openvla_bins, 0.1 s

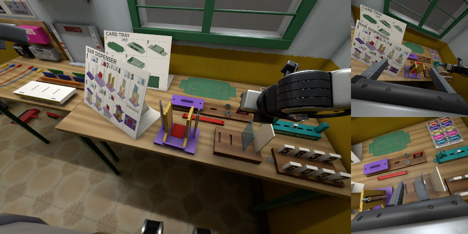R 235 -22 425, 14 8 99, 97 20 -15, 30. L -278 -127 217, 50 -21 84, 87 17 -47, 110. Base. Camera 525, 0 -66 -75

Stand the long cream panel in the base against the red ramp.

145 132 129 128 127 127 69 128 128 128 128 128 128 255 128 128 128
